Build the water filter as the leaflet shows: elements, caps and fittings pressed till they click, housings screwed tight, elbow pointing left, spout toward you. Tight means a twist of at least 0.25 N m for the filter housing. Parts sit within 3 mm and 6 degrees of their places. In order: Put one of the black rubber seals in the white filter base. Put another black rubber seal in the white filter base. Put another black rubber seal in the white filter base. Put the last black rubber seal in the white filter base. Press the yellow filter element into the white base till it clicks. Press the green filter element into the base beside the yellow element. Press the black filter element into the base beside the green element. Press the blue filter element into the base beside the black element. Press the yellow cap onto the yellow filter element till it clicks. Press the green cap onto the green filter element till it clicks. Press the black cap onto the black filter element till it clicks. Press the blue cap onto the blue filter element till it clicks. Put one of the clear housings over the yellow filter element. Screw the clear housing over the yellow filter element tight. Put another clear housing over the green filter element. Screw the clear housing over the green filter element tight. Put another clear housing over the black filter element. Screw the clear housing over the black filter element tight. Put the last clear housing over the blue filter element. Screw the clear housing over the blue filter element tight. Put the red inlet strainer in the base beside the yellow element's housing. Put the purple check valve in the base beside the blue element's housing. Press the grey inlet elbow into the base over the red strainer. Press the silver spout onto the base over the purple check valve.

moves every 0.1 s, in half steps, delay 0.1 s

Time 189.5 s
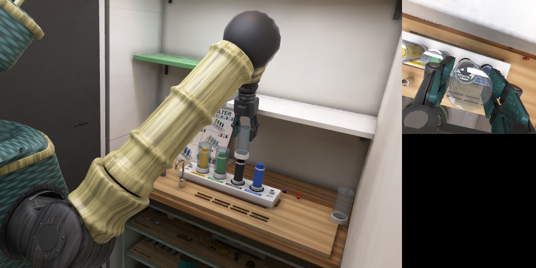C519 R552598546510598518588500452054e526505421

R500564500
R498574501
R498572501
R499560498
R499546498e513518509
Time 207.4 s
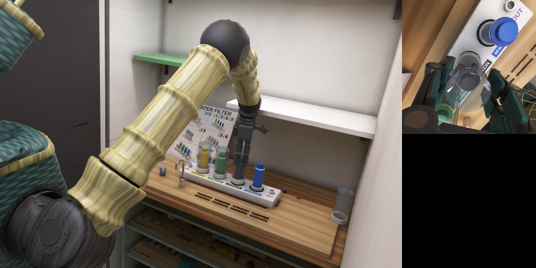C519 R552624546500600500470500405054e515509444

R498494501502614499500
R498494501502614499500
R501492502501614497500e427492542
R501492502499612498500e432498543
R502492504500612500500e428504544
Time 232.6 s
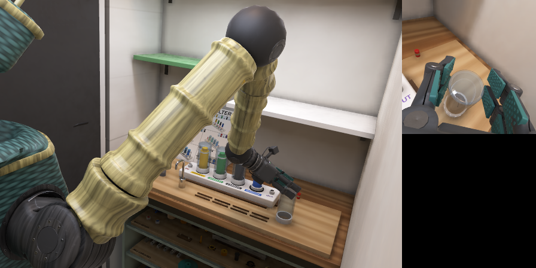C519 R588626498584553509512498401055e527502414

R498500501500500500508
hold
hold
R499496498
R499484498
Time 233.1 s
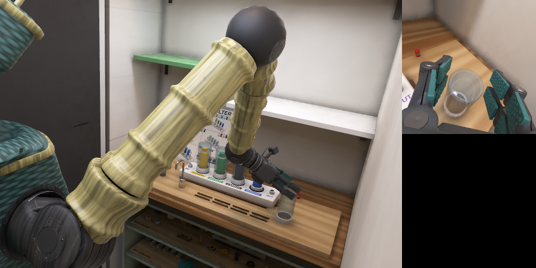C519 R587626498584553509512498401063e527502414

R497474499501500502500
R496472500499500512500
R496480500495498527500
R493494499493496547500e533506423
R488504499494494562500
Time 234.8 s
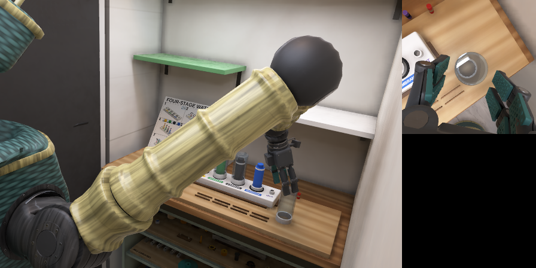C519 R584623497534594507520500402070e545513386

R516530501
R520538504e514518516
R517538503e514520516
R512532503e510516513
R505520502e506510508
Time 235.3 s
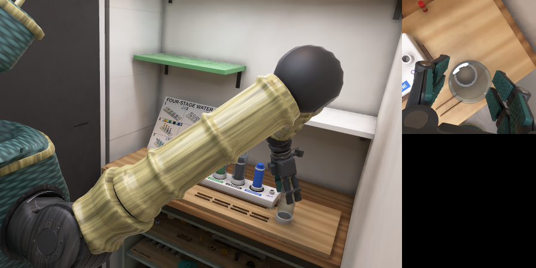C519 R589632498534594507519500402070e548517390

R503512501e504506505
Re503502503
R500500500500500500476
hold
hold
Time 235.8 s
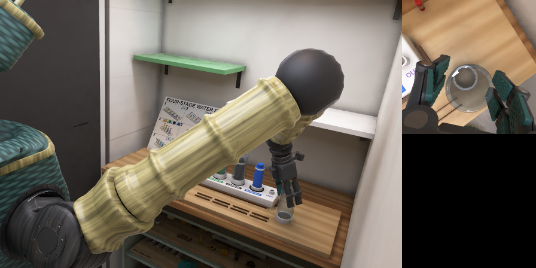C519 R590635498534594507519500402062e549518391

hold
R498496501
R493486499
R488472499
R478446506500494500500e489484481
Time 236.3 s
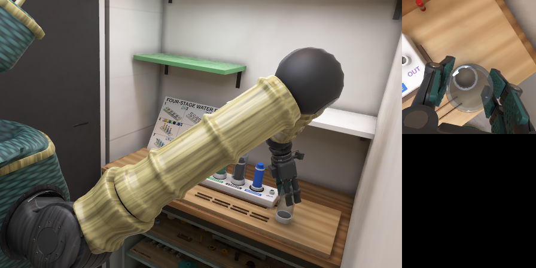C519 R589633498534594507520500402055e549518391

R470424516498486501500e487484477
R464412536497472503500e492490482
R461410558497460503500e499498494
R461412573499450503500e504504505
R461416577501446502500e506508513
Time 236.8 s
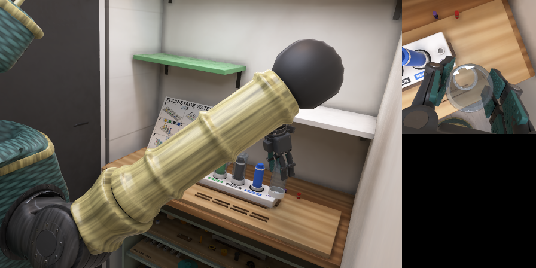C519 R580611507529595513543499410054e546515387

R462416579503444501500e506510517
R463418578502446499500e506510523
R468432574504450498500
R474452567504458498500
R485482553504470498500
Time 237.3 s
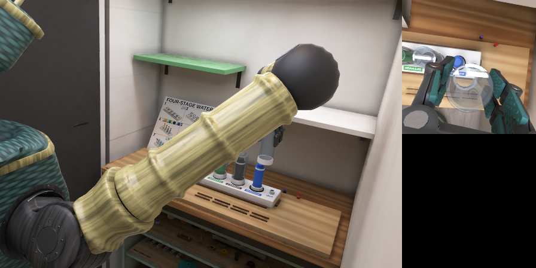C519 R571591528519595526581500441054e547517393

R492506541504480498500
R498520525504490498500
R501520513
R500512504
hold
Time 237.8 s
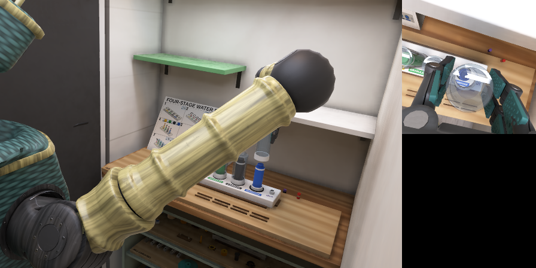C519 R570593536516594530588500452055e549519399

hold
hold
R501510502
R502520504e507512506
R501526502
R500530500
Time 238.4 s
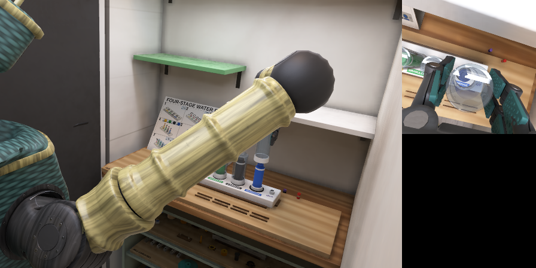C519 R570596536517594530587500452054e549521400

R499546498
R497566499e511518510
R500576500e513522514
R500574500e513520514
R498560501e510516513
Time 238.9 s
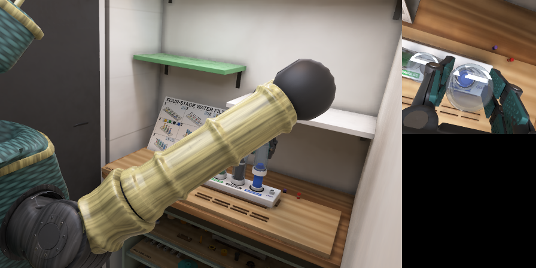C519 R570611536517594530587500452054e551524402

R497546499e508514512
R497530499e503510507
R499520498e503506505
R500508500e502502504
Re501500502
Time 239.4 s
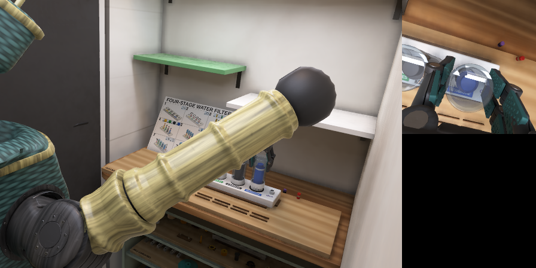C519 R570623536517594530587500452055e553528405

hold
hold
R498500501499500498515
R498500501499500498511
hold
hold
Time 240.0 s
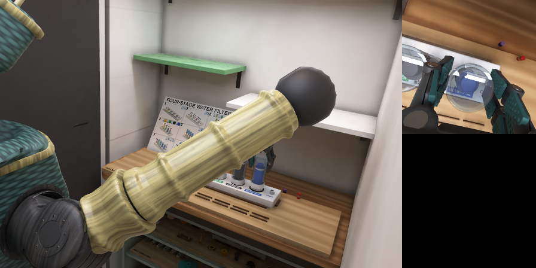C519 R570623536517594530587500452065e553528405

R499496498491500504500
R499494498475500514500
R500494500463500519500
R498496501460500523500e492524574
R497496499469500519481
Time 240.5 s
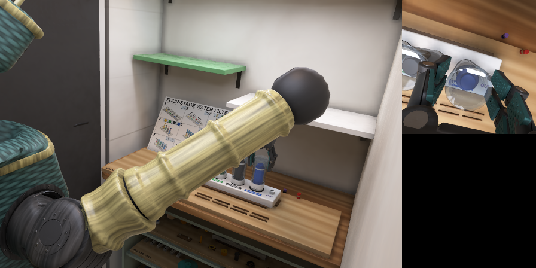C519 R570622536509599515587500452066e552529412

R497496499484500509500
hold
R500498500
hold
hold
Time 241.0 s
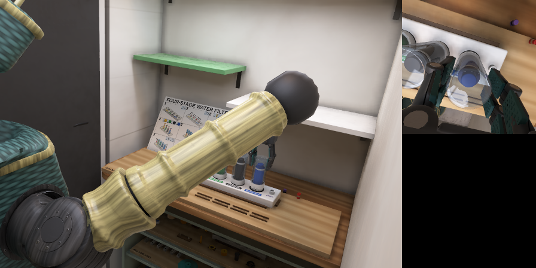C519 R570622536500600501587501451054e551532420

R500500500499524498490
R500500500499566498500e483480510
R500500500498596501500
R500500500498604501500
R500500500500606500500e465466520
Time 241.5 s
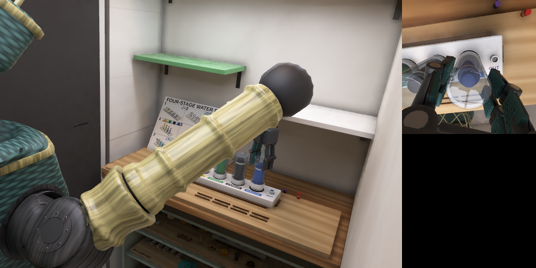C519 R570622536500600500551500414054e548528422

R500500500500606500500
R502500499500606500500e464470521
R502500499500606500500
R502500499500604500500
R502498499500604500500e456470529
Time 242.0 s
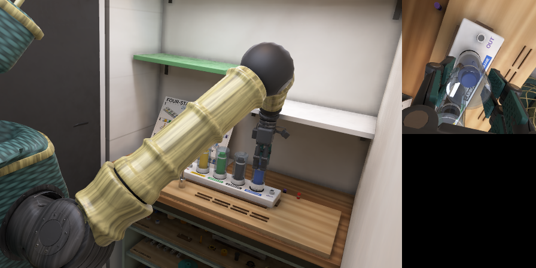C519 R570622536500600500456500410054e538519427

R503498501500606500500
R504498500500606500500e451472533
R504498500500604500500
R504498500500604500500e447478538
R504496500500582500500
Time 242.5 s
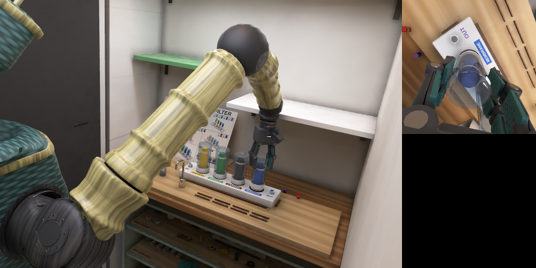C519 R569623536500600500401500488054e525511436

R504496500498540501500
R506496499498510501514
R506496499500500500509
hold
hold
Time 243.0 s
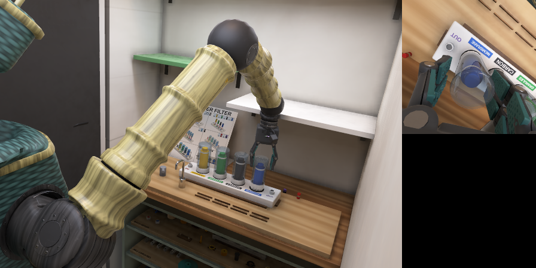C519 R570622536500600500401500516063e519509440

R498500501500472500500
R498500501500428500500e540516473
R499502498499396498500
R500502500499386498500e558528462
R496500502497386499500
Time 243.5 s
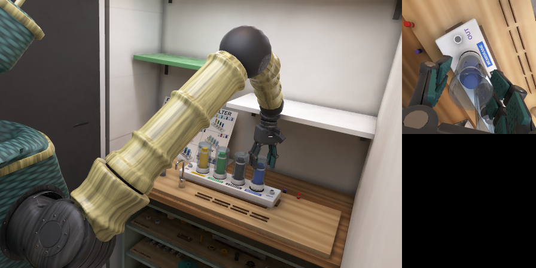C519 R570623535500600500409500460063e526512435

R496500502500386500500e555534466
R497500499500386500500
R499500498500386500500e550538470
R496500502500388500500
R498502501500388500500e543538478
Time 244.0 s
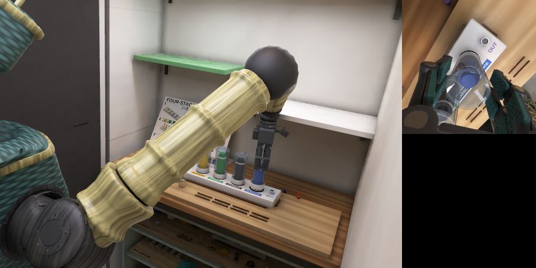C519 R570622536500600500493500400063e540521426

R498500501499388498500e541538479
R498500501499390498500
R498500501500390500500
R496500502500392500500e530536484
R498500501500392500500
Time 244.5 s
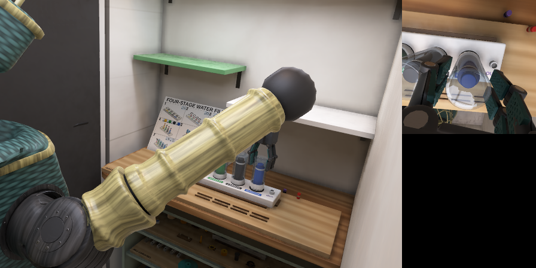C519 R570622536500600500583500445063e550530421

R498500501499392498500e525534488
R498498501499392498500
R497500499500394500500
R497500499500396500500e520530491
R498500501500398500500
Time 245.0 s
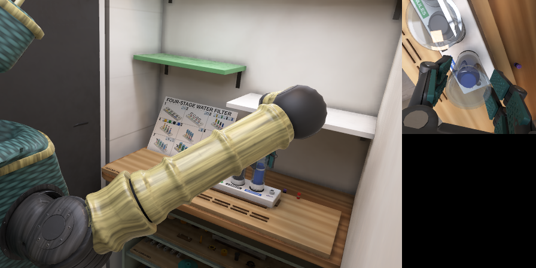C519 R570622536500600500591500541063e556539418

R498500501500398500500
R496500502500396500500e515528495
R496498502500396500500
R500500500499398498500
R498500501501398497500e512524497
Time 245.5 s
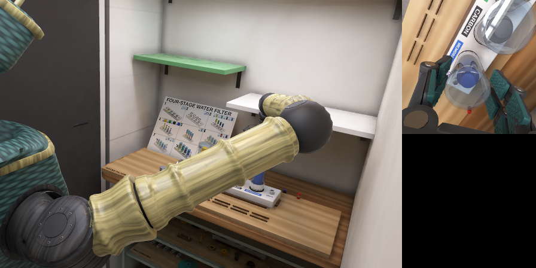C519 R570622536499600500516500599063e561546417

R497498499500396500500
R499500498500398500500
R498500501500410500500e510518498
R496498502500448500500
hold
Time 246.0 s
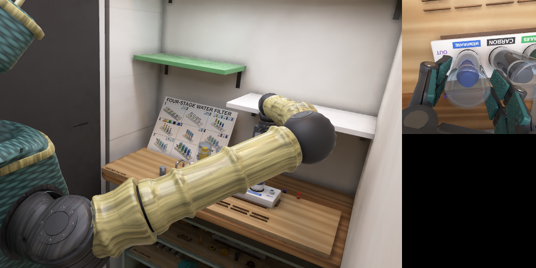C519 R570622536499600500433500574063e563552416

hold
R497498499500500500483
hold
R500500500
hold
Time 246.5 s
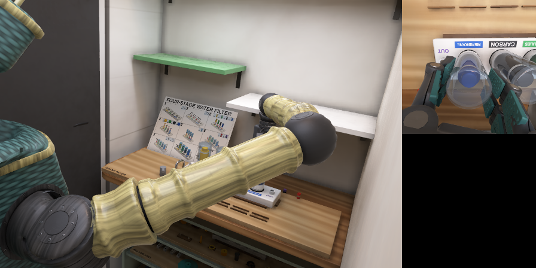C519 R571622535500600500431500573053e564552416

R497500503500502500500
R497500503500532500500
R497500503500574500490
R497500503500596500500e492484502
R497500503500604500500
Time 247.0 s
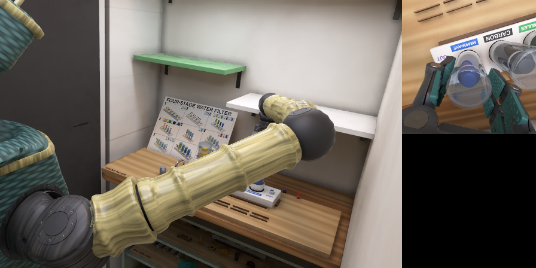C519 R570622535500600500461500592053e563550416

R499500503500604500500e490482502
R499500503500604500500
R499500503500604500500
R499500503503604501500e488478503
R499500503503606501500
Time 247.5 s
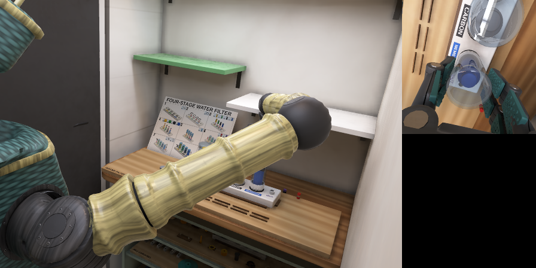C519 R570622535500600500554500584053e560544417

R499500503503606501500e486476504
R499500503502608499500
R499500503502608499500e483474506
R499500503502610499500
R501500502502610499500e479470507
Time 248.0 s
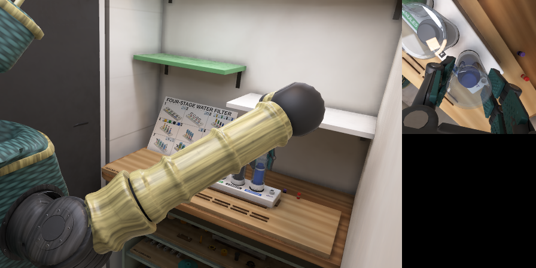C519 R570623536500600500600500499053e555538419

R501500502502610499500
R501500502502610499500e474468510
R500500500502610499500
R500500500502610499500e469464514
R503500501502612499500
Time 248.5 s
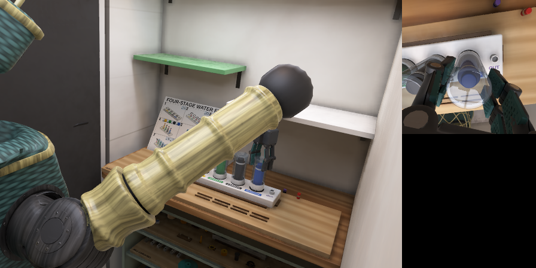C519 R570623536500600499551499414053e548529422

R503500501502614499500e465464519
R503500501502612499500
R502498499502614499500e457464522
R502498499502614499500
R504498498502614499500e449464528
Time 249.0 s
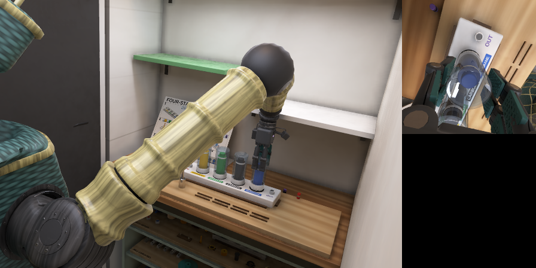C519 R570623536499600499448499414053e538520428

R504498500502614499500e448468531
R504498500501614497500e445470534
R504496500499614498500
R506496499499588498500
R506496499499542498500
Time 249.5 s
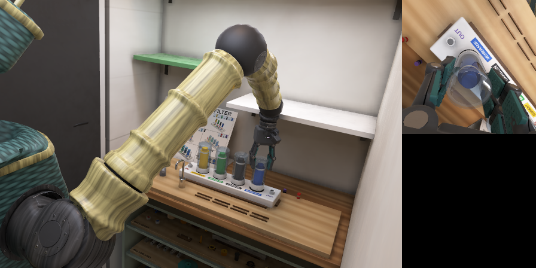C519 R569624536499600500400499502053e524511437

R506496499499510498515
R506496499499500498510
hold
hold
R497500499500474500500e520506486
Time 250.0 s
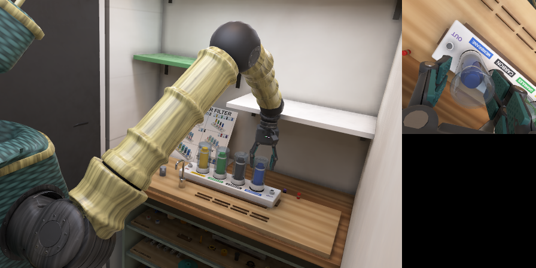C519 R570623536500600500401500512063e520510439

R497500499500428500500
R499502498500396500500e554524464
R498502501499388498500e558530462
R496500502499386498500
R498500501500386500500e551534468
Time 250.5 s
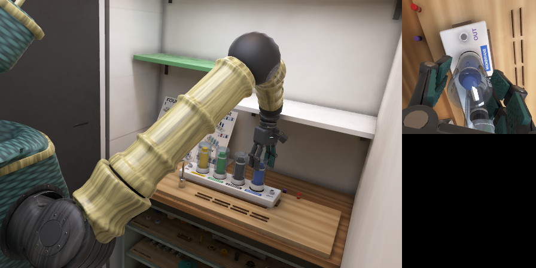C519 R570623536500600500421500438063e531514432

R498500501500386500500
R498500501500386500500e548538471
R497500499499388498500
R497500499499386498500e543540478
R496498502500388500500
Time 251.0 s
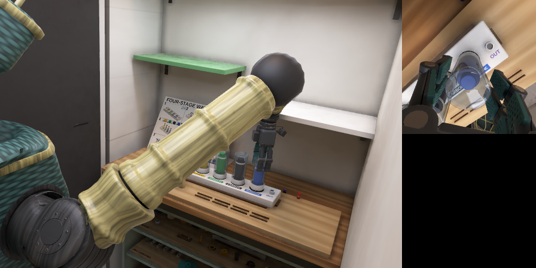C519 R570623536501600500518500402063e543524424

R498500501498390501500
R498500501500392500500e531536486
R496500502500392500500
R498500501499392498500e527534487
R498500501499392498500
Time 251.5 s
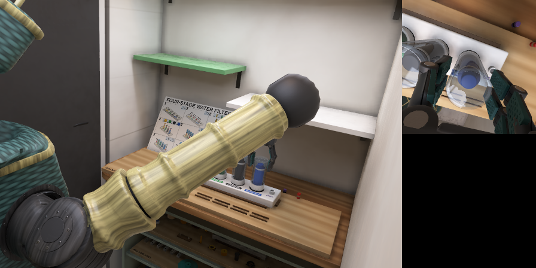C519 R570623536500600500594500465063e552533420

R497502499500392500500
R498500501500394500500e522532490
R498498501500396500500
R498500501500398500500
R498500501500398500500e514526496
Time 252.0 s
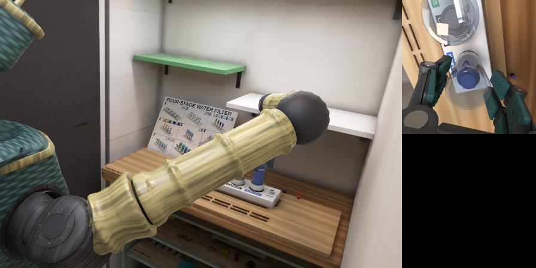C519 R570623536500600500580500561063e558542417

R496498502500396500500
R500500500500396500500e514526496
R497500499499398498500
R498500501501396497500e513524494
R496498502500396500500
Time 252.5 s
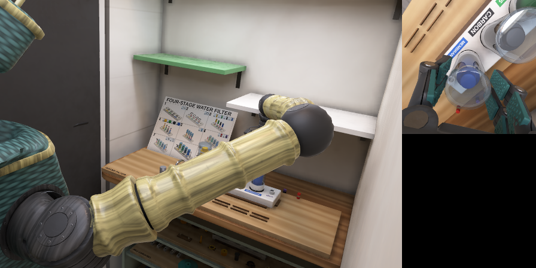C519 R570623536500600500494500600063e561548416

R499500498500398500500
R498500501500410500500e509520496
R498498501500450500500
R498500501500484500500
hold
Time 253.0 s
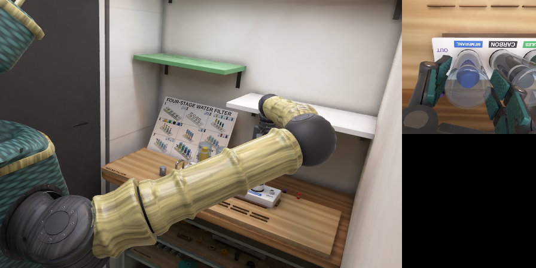C519 R570623536500600500430500571063e564553416

hold
R500498500500502500483
hold
hold
hold
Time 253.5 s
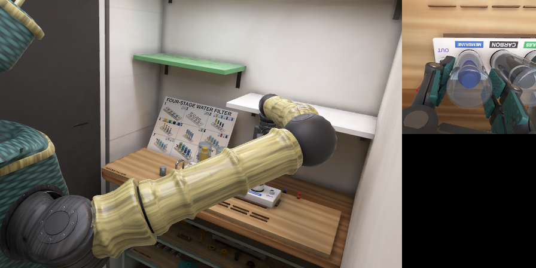C519 R571623535500600500430500572054e564553416

R496500502500512500500
R496500502500552500500
R496500502500590500500e492484502
R496500502500604500500
R496500502500606500500e490480502
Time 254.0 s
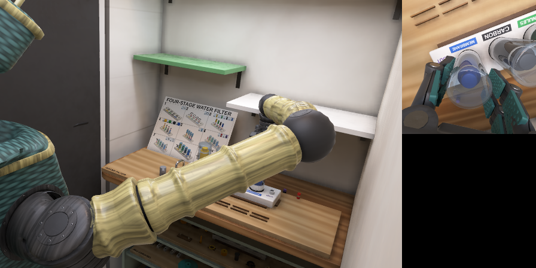C519 R571623535500600500469500595054e563551416

R496500502501606502500
R496500502501606502500e489478505
R497500503500606500500
R497500503500608500500e486476504
R497500503500608500500
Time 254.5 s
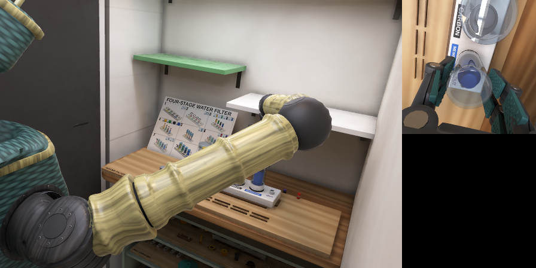C519 R570623535500600500563500577054e560545417

R497500503500606500500e485476505
R497500503500606500500
R499500503500606500500e482474508
R499500503500608500500
R499500503500606500500
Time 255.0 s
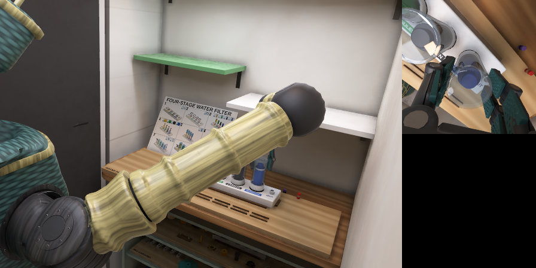C519 R570623535500600500599500489054e556538418

R501500502500606500500e476470511
R502498504501608502500
R501498502501610502500e472468515
R503498501502612499500
R503498501502614499500e468466517
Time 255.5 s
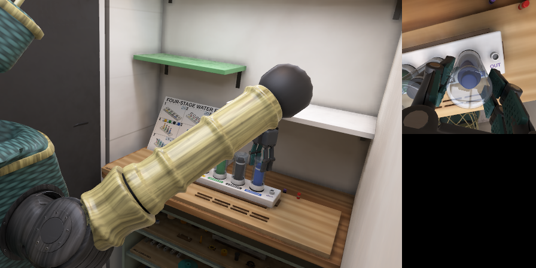C519 R570624536500600499543499410054e548529422

R503498501502614499500
R504498500502616499500e459464521
R504498500502616499500
R504498498501616497500e451462527
R504498498499618498500
